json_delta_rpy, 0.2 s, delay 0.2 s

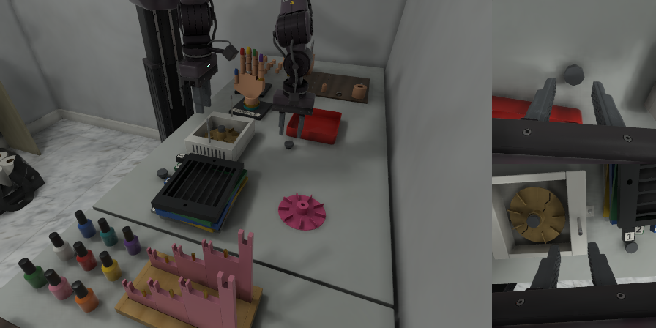R 477 -126 168, 0 0 -100, 58 -81 0, 32. L 582 100 58, 0 0 -100, -77 -63 0, 42. Base. Camera 1091 -425 495, -64 46 -61, 58 82 0

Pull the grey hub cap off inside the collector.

{"right": {"position": {"x": -9.0, "y": 20.3, "z": -9.9}}, "left": {"position": {"x": -0.3, "y": 0.4, "z": 0.1}}}
